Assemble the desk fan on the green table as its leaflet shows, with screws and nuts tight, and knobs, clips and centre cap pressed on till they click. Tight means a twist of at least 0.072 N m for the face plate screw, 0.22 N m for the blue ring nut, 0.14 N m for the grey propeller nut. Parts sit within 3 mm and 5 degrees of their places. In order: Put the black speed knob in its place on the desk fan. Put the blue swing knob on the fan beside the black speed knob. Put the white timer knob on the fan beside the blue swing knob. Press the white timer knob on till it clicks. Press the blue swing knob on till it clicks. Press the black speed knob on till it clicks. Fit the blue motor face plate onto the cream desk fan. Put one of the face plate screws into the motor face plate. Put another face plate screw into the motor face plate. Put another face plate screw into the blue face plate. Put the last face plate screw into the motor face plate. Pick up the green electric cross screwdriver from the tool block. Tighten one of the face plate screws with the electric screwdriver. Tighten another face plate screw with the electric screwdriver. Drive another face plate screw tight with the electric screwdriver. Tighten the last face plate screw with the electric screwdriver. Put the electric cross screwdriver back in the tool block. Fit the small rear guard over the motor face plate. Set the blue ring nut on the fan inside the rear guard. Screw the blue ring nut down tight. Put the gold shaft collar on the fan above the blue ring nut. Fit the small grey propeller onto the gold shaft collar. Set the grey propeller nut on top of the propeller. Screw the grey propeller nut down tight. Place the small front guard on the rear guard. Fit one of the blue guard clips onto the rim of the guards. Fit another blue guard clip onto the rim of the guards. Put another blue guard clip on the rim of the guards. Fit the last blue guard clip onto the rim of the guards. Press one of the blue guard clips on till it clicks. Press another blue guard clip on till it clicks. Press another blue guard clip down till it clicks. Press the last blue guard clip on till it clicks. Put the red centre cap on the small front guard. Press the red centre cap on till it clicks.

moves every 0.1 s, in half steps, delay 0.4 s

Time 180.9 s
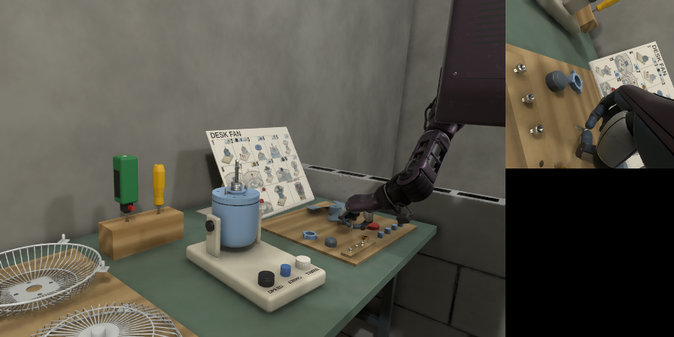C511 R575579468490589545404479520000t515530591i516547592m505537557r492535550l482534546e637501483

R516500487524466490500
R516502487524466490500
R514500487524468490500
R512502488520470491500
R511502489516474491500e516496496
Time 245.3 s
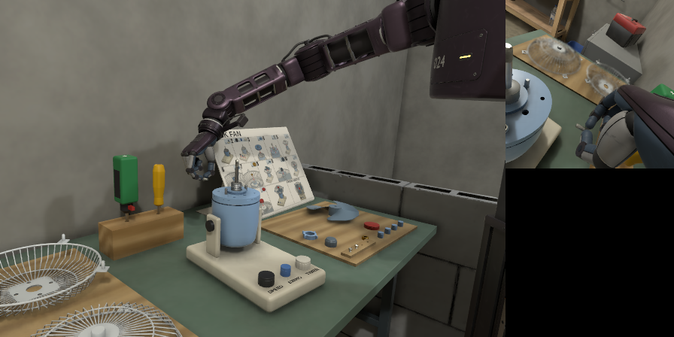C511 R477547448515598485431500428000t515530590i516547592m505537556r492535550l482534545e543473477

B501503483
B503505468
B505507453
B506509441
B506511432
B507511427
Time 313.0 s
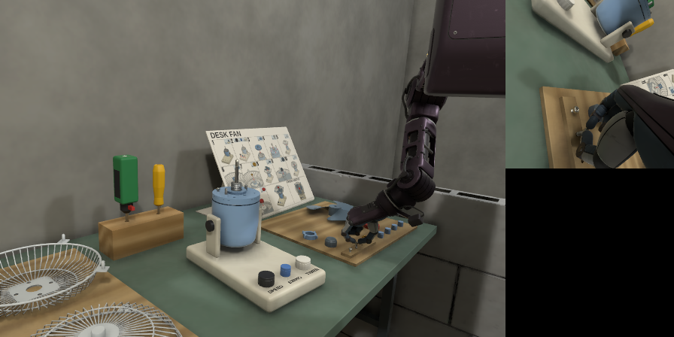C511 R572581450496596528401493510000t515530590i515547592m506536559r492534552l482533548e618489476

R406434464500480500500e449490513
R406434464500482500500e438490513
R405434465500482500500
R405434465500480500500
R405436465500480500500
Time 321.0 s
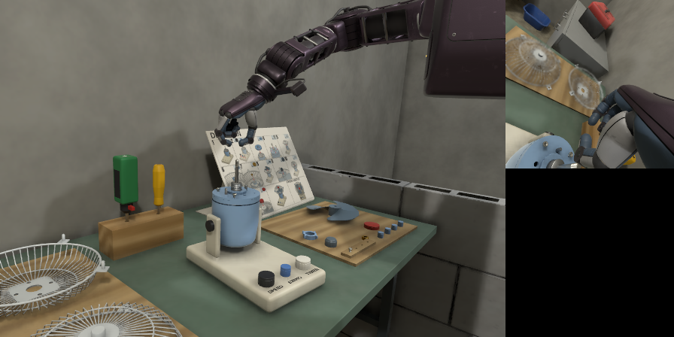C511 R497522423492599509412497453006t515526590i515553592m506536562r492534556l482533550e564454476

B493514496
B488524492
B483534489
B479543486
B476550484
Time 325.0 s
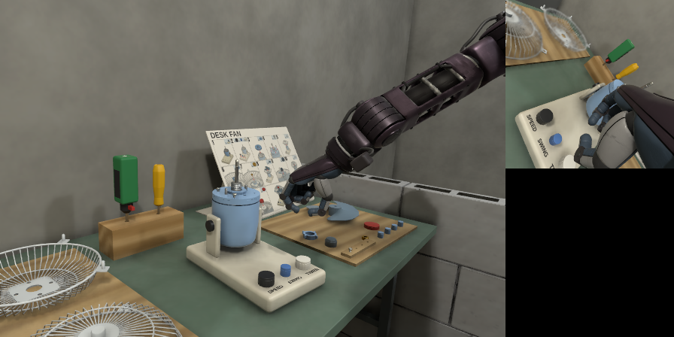C511 R533551402499599511411494545006t515526590i515553592m506536562r492534556l482533550e612473394

R566550585501540502500
R566548585501540502500
R563548582501540502500e486524497
R561546578501538502500
R552542567500532500500
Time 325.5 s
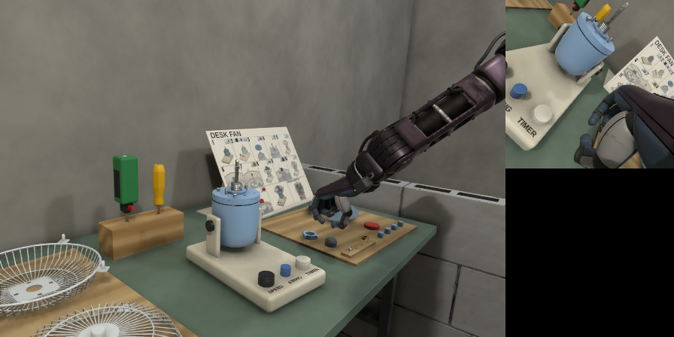C511 R550563422501599510431493572006t515526590i515553592m506536562r492534556l482533550e616477392

R542538552500526500500
R525534533500516500500
R513532514502508499500
R503520503
hold
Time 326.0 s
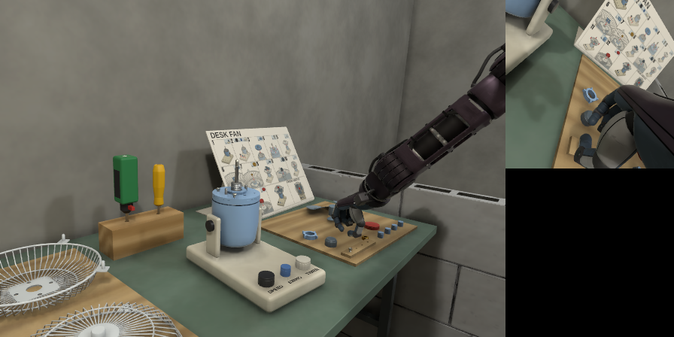C511 R564574440503600509455493589006t515526590i515553592m506536562r492534556l482533550e612483391

hold
hold
hold
hold
R497498499
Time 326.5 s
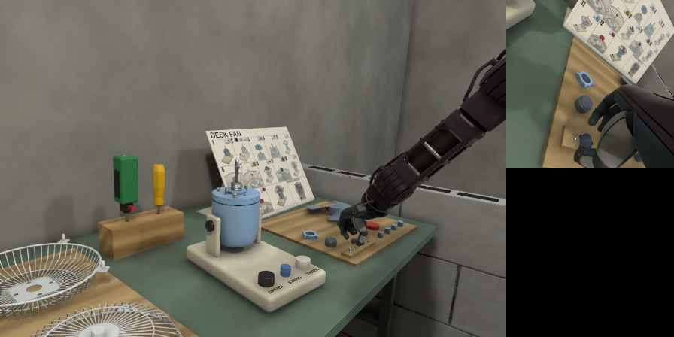C511 R567579444504599509460493591006t515526590i515553592m506536562r492534556l482533550e610487390

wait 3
R503512501
R506524504
R505530502
R501524502
R499514498
R499504498
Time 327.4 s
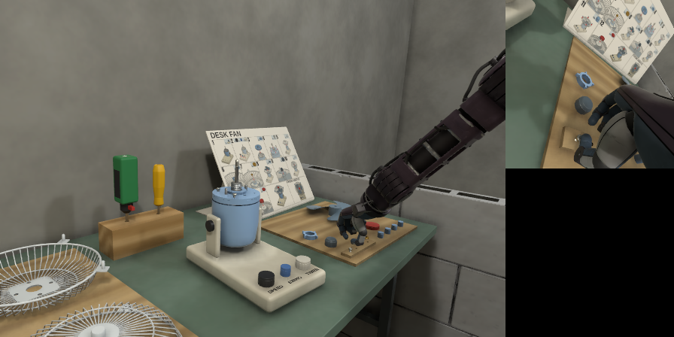C511 R567581444504599509460493591006t515526590i515553592m506536562r492534556l482533550e608489389

hold
hold
hold
Rt500504500i501495500
hold
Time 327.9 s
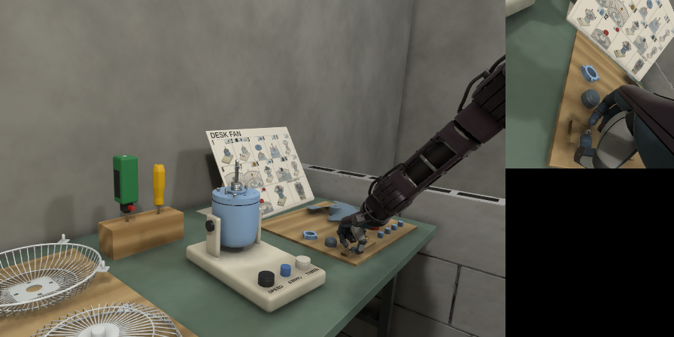C511 R567585445504599509460493591006t515526590i515553592m506536562r492534556l482533550e606492388

R499500498t500504500i501495500
Ri501495500
Rt500502500i500495500
Rt500498500i500499500
Rt500500499i500499499m500500499r500500499l500500499
Rm500500498r500500498l500500498
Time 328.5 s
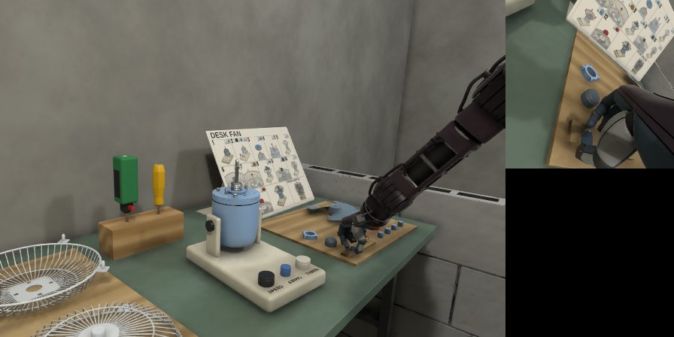C511 R567585445504599509460493591000t515530590i516548592m506536563r492534556l482533550e606492388

Rt500503499i500498499
Rm500500498r500500498
hold
Rt500502500
Rm500500499l500500499
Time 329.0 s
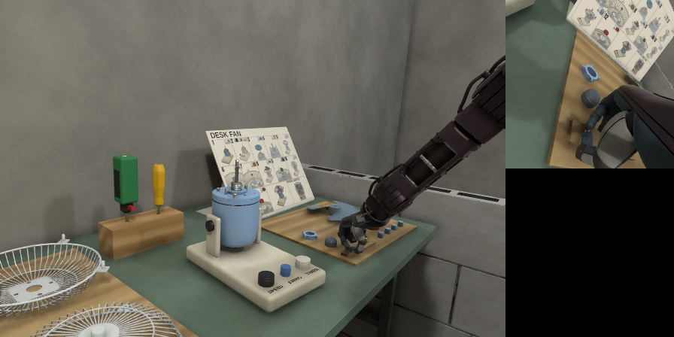C511 R567585445504599509460493591000t515529590i516546592m506536561r492534554l482533548e606492388

hold
hold
hold
hold
R499496498
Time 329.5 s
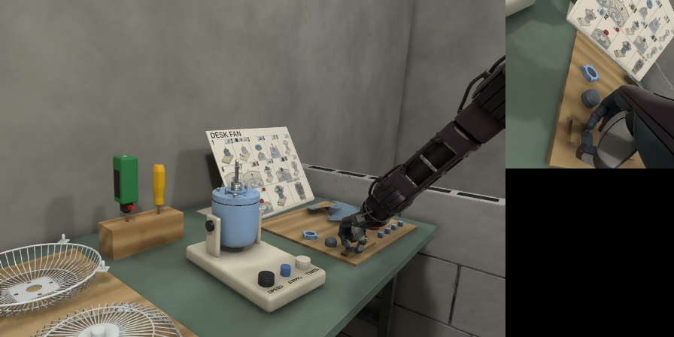C511 R567585445504599509460493591000t514529591i515547592m506536559r492534553l482533547e606492388

hold
R499494498
R499494498
hold
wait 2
R499500498t500501499i500499499
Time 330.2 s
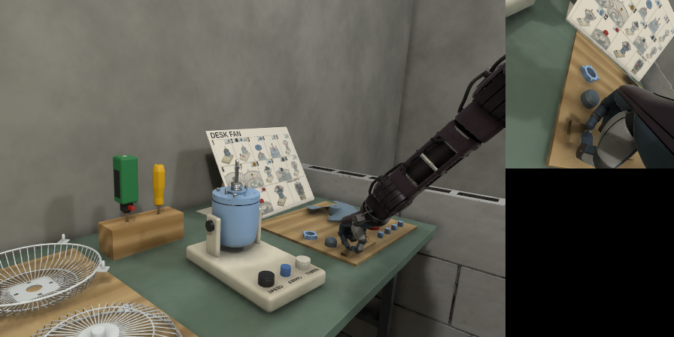C511 R567584445504599509460493591000t514529591i515546592m506536559r492534553l482533547e607491389

Rt500500501i500499500
R499502498t500498500i500502500
R499504498t500495500i499505500
Rt500495500i499506500
Rt500498500i499505500m500500501r500500501l500500501
R502498499m500500502r500500502
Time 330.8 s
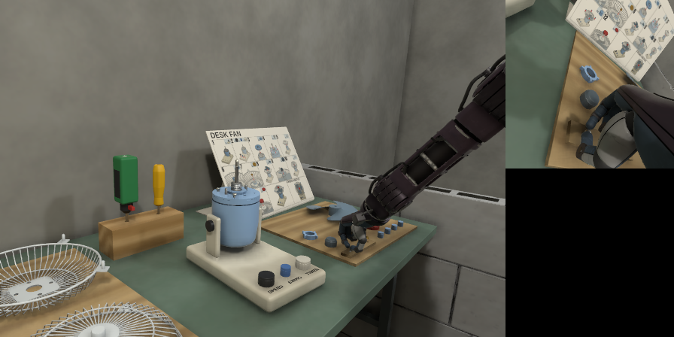C511 R567584445504599509460493591000t514529591i515546592m506536559r492534553l482533547e607492388

R504498498m499500503
Rl500500501
Rr500500501l500500502
hold
hold
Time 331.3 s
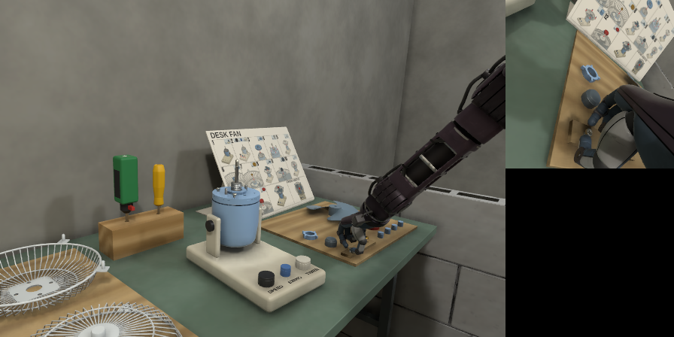C511 R567585445504599509460493591007t514525591i515553592m506536560r492534554l482533548e606492388

Rt500505500i501494500
R500498500
hold
Rt500503499i500494499
Rt500498499i500498499
Rt500499499m500500499r500500499l500500499
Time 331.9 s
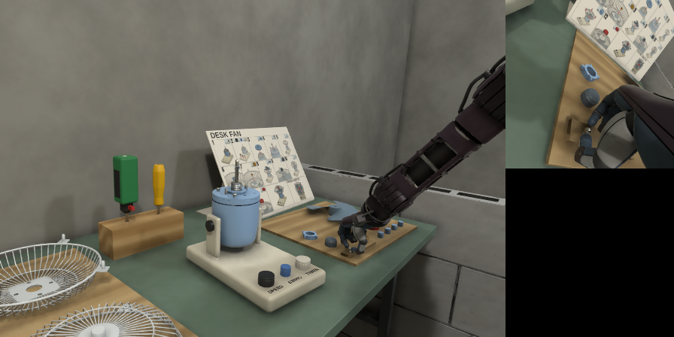C511 R568585445504599509460493591002t514529591i515550592m505536562r492534555l482533550e607492388

Rm500500498r499500498l500500498
Rt500502499i500497499
hold
Rm500501499r500500499
Rl501500499
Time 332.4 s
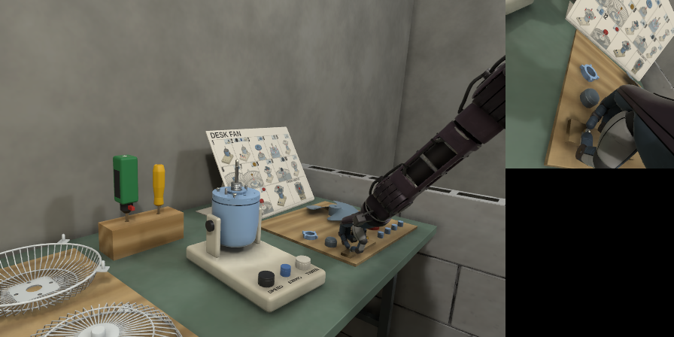C511 R568585445504599509460493591001t514528590i515547592m505536561r492534554l482533549e606492388

hold
hold
hold
hold
hold
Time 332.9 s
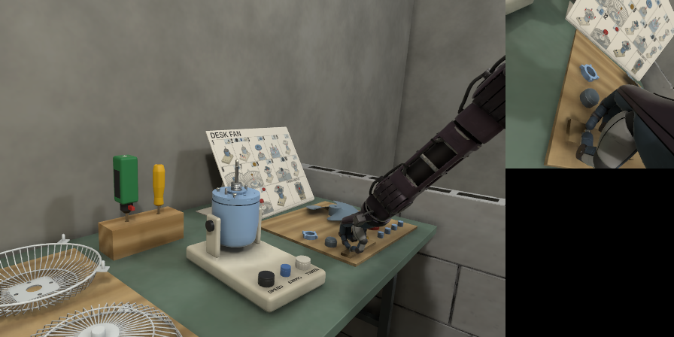C511 R568585445504599509460493591000t514529590i516546592m505537559r492534553l482533548e606492388

hold
R499496498
R499494498
R499494498
hold
R498496496
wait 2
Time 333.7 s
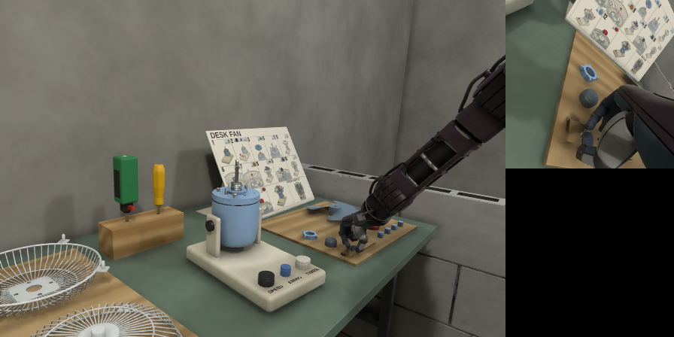C511 R568584445504599510460493591000t514529590i516546592m505537559r492534553l482533547e607492388

hold
hold
R497496499
hold
hold
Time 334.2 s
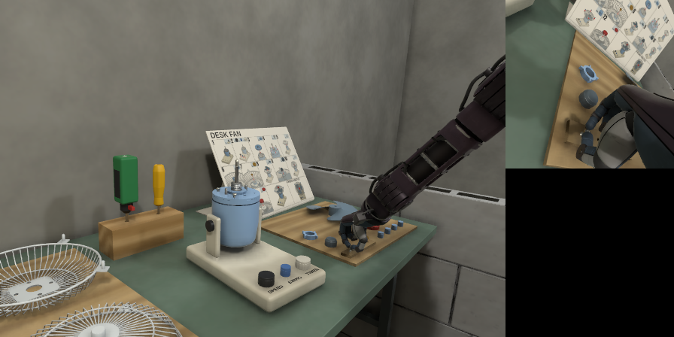C511 R568584445504599509460493591000t514529590i516546592m505537559r492534553l482533547e607491389

hold
R499492498
R499486498
R499472498
R495460498
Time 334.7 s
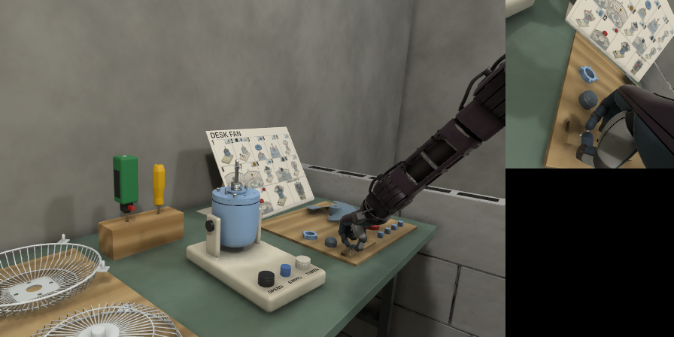C511 R567584445504599509460493591000t514529590i516546592m505537559r492534553l482533547e607491389

R478436494500502500500e513450516
R456418488500504500500e510442518
R436408482500506500500e500444520
R423410478500506500500
R417412479500508500500
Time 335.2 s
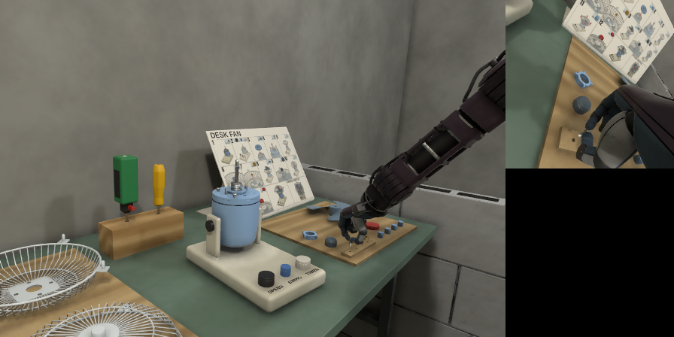C511 R566577445504599510460493591000t514529590i516546592m505537559r492534553l482533547e610485391

R415414480
R410420477498506501500
R406426477498508501500
R396440475500510500500e428484509
R391454474499510498500
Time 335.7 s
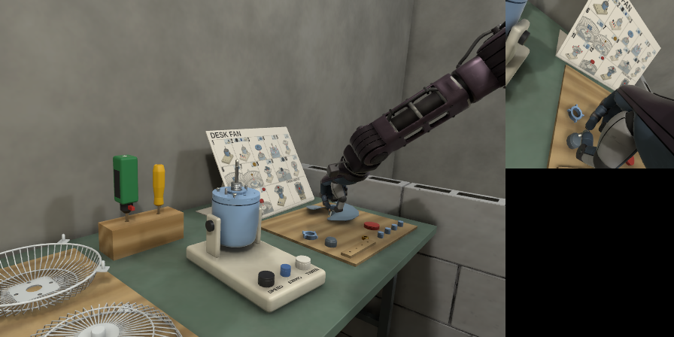C511 R549556441504599510465492593000t514529590i516546592m505537559r492534553l482533547e607475394

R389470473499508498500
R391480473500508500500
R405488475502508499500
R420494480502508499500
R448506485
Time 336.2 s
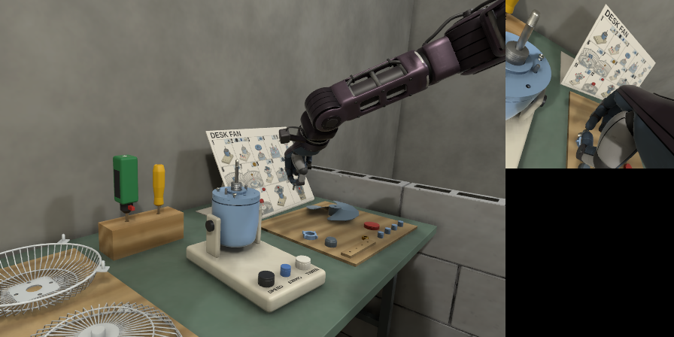C511 R525543436505600508472493596000t514529590i516546592m505537559r492534553l482533547e590472396

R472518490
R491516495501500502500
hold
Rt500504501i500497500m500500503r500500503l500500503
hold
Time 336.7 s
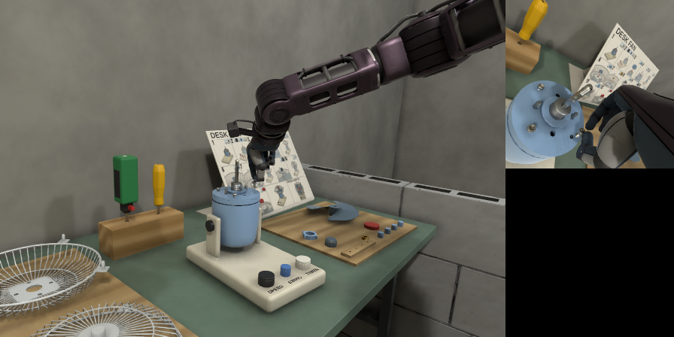C511 R508543432506599508476493597000t514530590i516545591m505537559r492534553l482533547e574475393

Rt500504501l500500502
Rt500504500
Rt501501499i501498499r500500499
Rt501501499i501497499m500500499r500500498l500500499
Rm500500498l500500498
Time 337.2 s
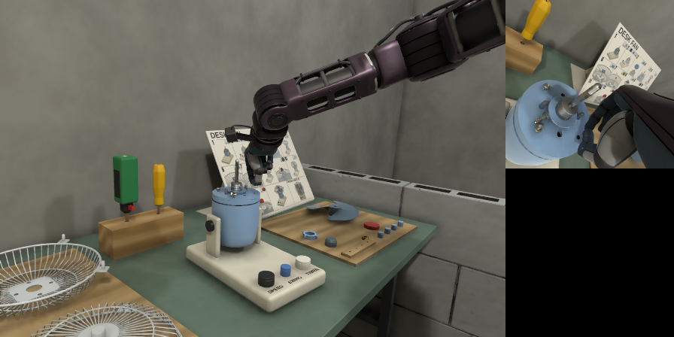C511 R508544432505600509476493597000t514533591i516543592m505537562r492534555l482533550e574476392

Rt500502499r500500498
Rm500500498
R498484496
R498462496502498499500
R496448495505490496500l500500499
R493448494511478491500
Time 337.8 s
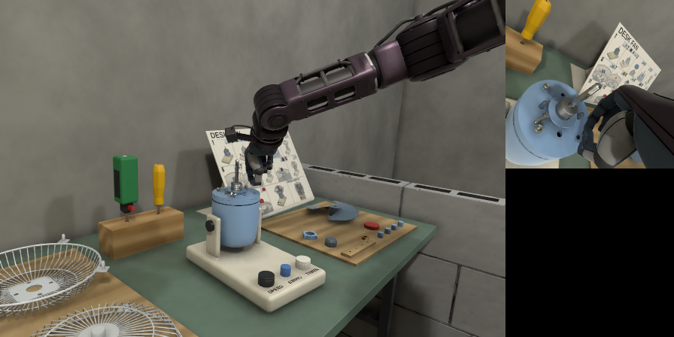C511 R508544432505600509476493597000t515533591i517542592m505537560r492534553l482533548e574476392

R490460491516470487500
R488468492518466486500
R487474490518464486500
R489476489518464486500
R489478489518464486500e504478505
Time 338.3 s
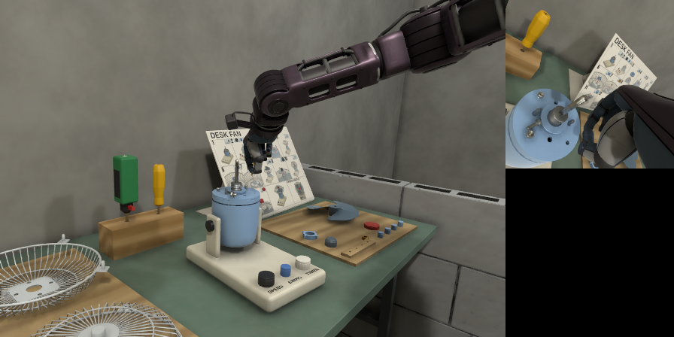C511 R507535432507599514468489594000t514533591i517542592m505537559r492534553l482533547e576471394

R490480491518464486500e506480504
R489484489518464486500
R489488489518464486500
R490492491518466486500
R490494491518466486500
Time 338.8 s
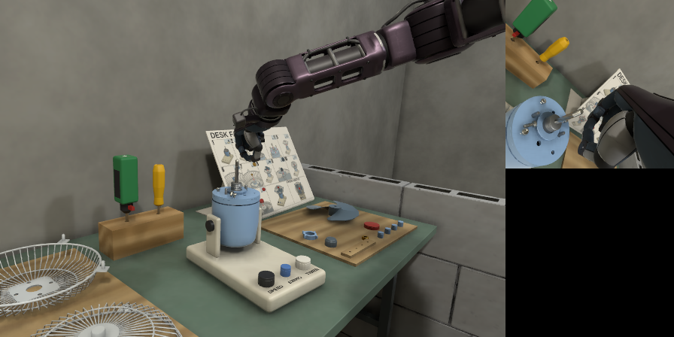C511 R504529430512594531440482578000t514533591i517542592m505537559r492534553l482533547e577467395

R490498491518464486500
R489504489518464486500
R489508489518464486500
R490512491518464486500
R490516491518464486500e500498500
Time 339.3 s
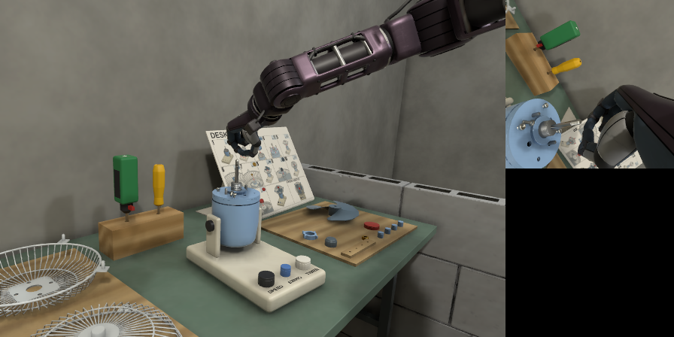C511 R502527429512587548419481555000t514533591i517542592m505537559r492534553l482533547e578466395

R492520492518464486500
R492522491516466487500
R492524491518466486500
R490524491518466486500
R491522493518466486500
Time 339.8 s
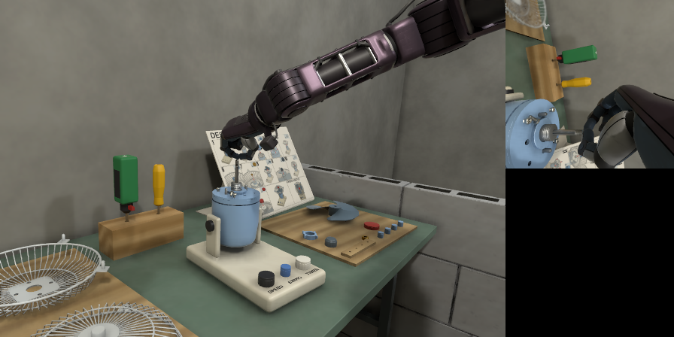C511 R499530428505578563405486526000t514533591i517542592m505537559r492534553l482533547e578466395

R492524492515468489500
R495528493513472490500
R496532495510480493500
R498534496505490496500
R498526496
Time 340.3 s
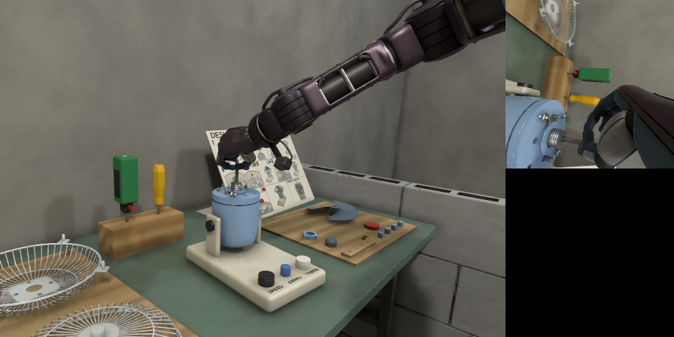C511 R496535428495568573400495497000t514533591i517542592m505537559r492534553l482533547e578468395

R498512496
hold
R501498497
hold
hold
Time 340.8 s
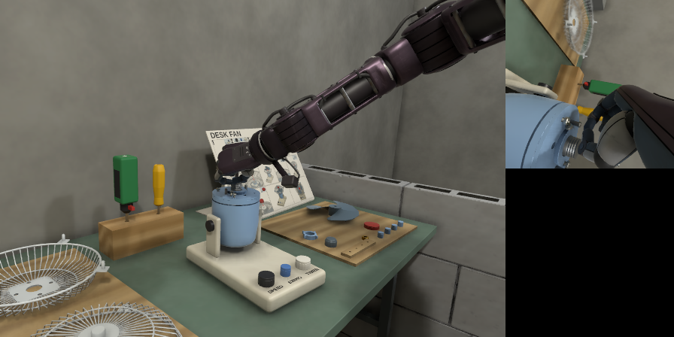C511 R495542427489564576401500485000t514533591i517542592m505537559r492534553l482533547e577473394

hold
R501502497
R501506497
R499510498
R500508500
R500506500
